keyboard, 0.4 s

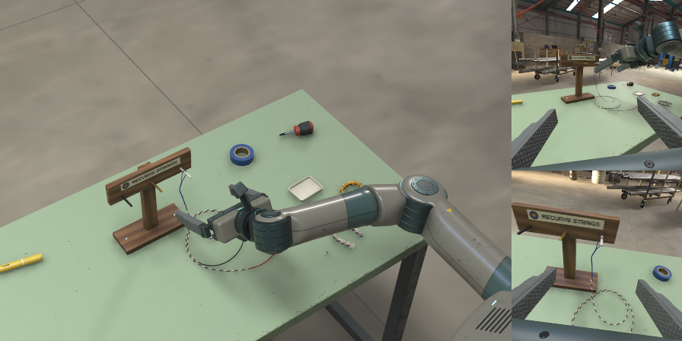R -61 1394 1239, -51 49 71, 81 1 58, 128. L -128 1409 839, 3 7 100, 98 -21 -2, 128. Camera 2421, 2 72 69, 100 -3 0

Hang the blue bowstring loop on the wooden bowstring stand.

R> d7 r7 s10
